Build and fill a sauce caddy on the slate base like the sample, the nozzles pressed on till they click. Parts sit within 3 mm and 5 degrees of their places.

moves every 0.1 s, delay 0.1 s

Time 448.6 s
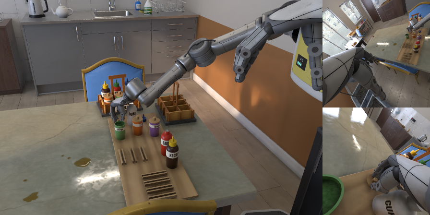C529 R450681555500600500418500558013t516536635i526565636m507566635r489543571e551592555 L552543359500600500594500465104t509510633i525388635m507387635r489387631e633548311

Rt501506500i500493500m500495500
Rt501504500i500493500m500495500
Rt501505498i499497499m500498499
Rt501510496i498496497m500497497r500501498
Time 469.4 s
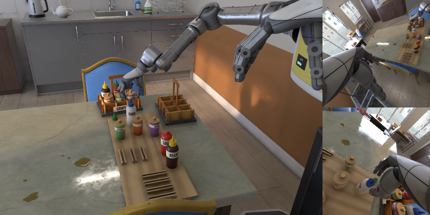C529 R467646556500600501402500481051t513517634i526585635m507585635r489544571e565557594 L552543360500600500594500465104t509510633i525388635m507387635r489387631e633548311

R494484476506497501500
R492493464508496502500
R489502455510494503500
R488511452511494503500
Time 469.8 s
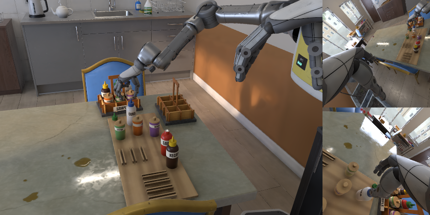C529 R462645541497599513403500474052t513517634i526585635m507584635r489544571e558558587 L552543360500600500594500465104t509510633i525388635m507387635r489387631e633548311

R488517453510494504500e476520461
R490521458509494504500
R494522470507496503500
R497520481504497502500
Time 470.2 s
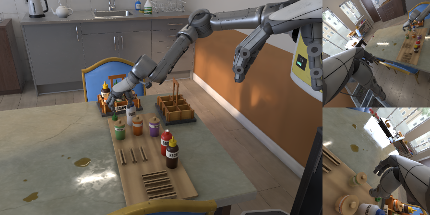C529 R457654527492597525405501468052t513517634i526585635m507584635r489544571e550566573 L552543359500600500594500465104t509510633i525388635m507387635r489387631e633548311

R498516491502498502500
R499512496501499501500
R501507499
hold
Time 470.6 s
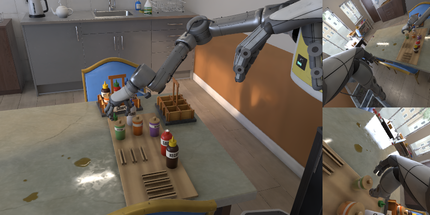C529 R456658524491596526406500467052t513517634i526585635m507584635r489544571e549571569 L552543360500600500594500465104t509510633i525388635m507387635r489387631e633548311

hold
hold
R501510501
R501520501
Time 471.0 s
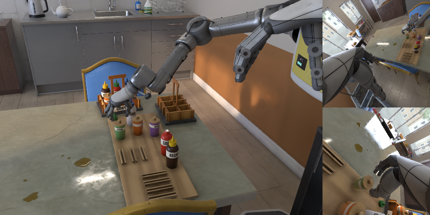C529 R456659525491596526406500467052t513517634i526585635m507584635r489544571e549572568 L552543359500600500594500465104t509510633i525388635m507387635r489387631e633548311

R501524501
R500519501
R501514501e500510491
R502509501e499506493
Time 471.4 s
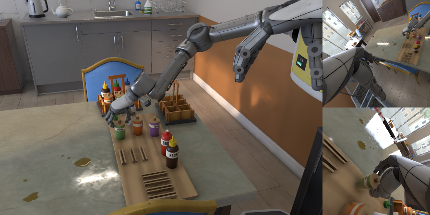C529 R456668525491596526406501467052t513517634i526585635m507584635r489544571e549578565 L552543359500600500594500465104t509510633i525388635m507387635r489387631e633548311

R502504500
hold
hold
Rt500503500i500498500m500498500
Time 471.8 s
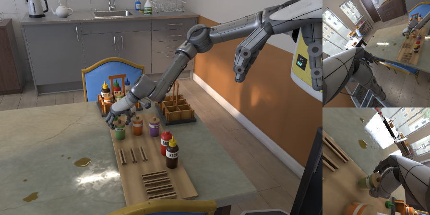C529 R456669524491596526406500467052t513517634i526585635m507584635r489544571e549578565 L552543359500600500594500465104t509510633i525388635m507387635r489387631e633548311

Rt501506500i500495500m500495500
hold
Rt500499500i500495500m500495500
Rt500503500i500499500m500498500
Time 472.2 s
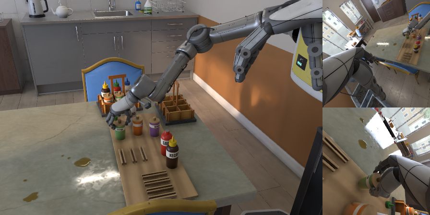C529 R456669524491596526406500467046t513519634i526581635m507581636r489544571e549578565 L552543359500600500594500465104t509510633i525388635m507387635r489387631e633548311

Rt501513498i499495499m500495498r500500498
Rt502523495i499492498m500492497r500500497
Rt502525495i499490498m499490497r500500497
R501498501t502524495i499489498m499488497r500500497
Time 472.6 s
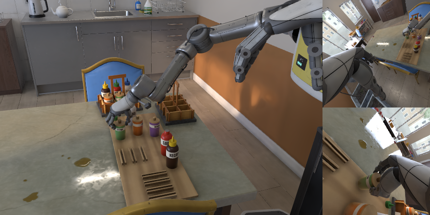C529 R456669524491596526406500467043t514522634i526580635m507581635r489544568e549578565 L552543359500600500594500465104t509510633i525388635m507387635r489387631e633548311

R501492501t502523495r500500497
R501484501t502523495i499488498m500488497r500500497
R501473500t501523495r500500497
R501464500t501523495r500501497
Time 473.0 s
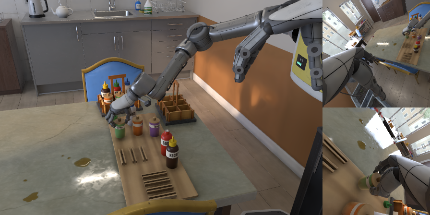C529 R456664524491596526406500467042t514522634i526580635m507580635r489544565e549575567 L552543359500600500594500465104t509510633i525388635m507387635r489387631e633548311

R502454501t501523495r500501497e496468511
R507449503t501523495e498463515
R517452507t501523495i498489498r500501498e504466522
R529462511t501523495e513473529
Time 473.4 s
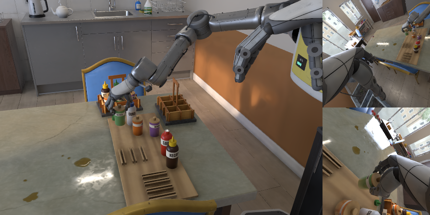C529 R461643526490596526406500467043t514521634i526580635m507580635r489545561e550561575 L552544359500600500594500465104t509510633i525388635m507387635r489387631e633548311

R542478516t501523495r500501499e519483533
R550489519t501523495r500501499e522487534
R555498521t501523495e525491534
R554499520t501523495
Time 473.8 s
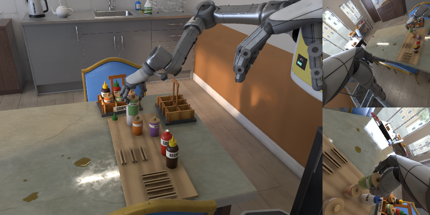C529 R478639531490596526406499467043t514521634i526580635m507580635r489546560e560555590 L552544360500600500594500465104t509510633i525388635m507387635r489387631e633548311

R554499520t501523495
R555500521t501523495
R555500522t501523495
R554501522500499499500t501523495e533492526
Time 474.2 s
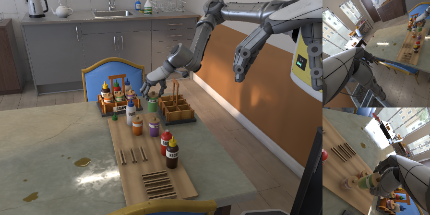C529 R501638539490596526406499467043t514521634i526580635m507580635r489546560e574553603 L552543360500600500594500465104t509510633i525388635m507387635r489387631e633548311

R553501523500494499500t501523495e536487526
R551500523500489499500t501523495e539483525
R544501522500484499500t501523495e539484521
R536500519500481499500t501523495e535481517
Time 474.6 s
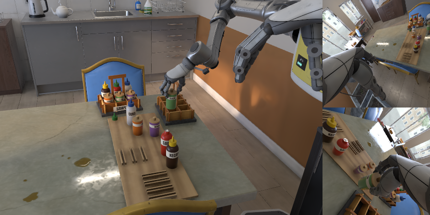C529 R521638547486596525411499454043t514521634i526580635m507580635r489546560e591547612 L552543360500600500594500465104t509510633i525388635m507387635r489387631e632548311

R530502517500480499500t501523495
R526502517500481499500t501523495
R522503517500481499500t501523495
R521504517499480499500t501523495
